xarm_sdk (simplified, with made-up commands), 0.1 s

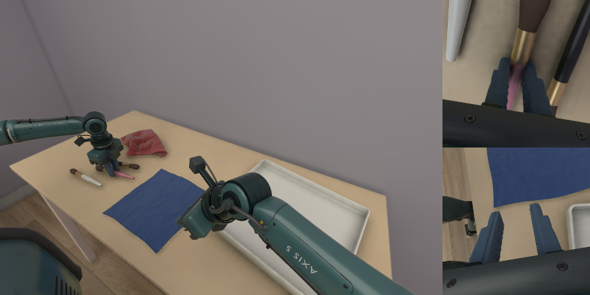R 362 -55 148, 3 67 -75, 100 -3 1, 32. L 441 376 15, 0 0 -100, 97 23 0, 15. Base. Camera 149 -271 548, 70 42 -58, 52 -85 1
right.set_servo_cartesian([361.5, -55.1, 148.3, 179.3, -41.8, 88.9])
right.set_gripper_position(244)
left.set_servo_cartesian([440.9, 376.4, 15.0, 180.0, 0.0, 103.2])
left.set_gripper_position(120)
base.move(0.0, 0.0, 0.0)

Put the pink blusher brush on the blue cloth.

right.set_servo_cartesian([361.3, -55.1, 148.3, 179.3, -41.8, 88.9])
left.set_servo_cartesian([440.9, 376.4, 26.0, 180.0, 0.0, 103.2])
left.set_gripper_position(59)
base.move(-0.1, 0.1, 0.0)
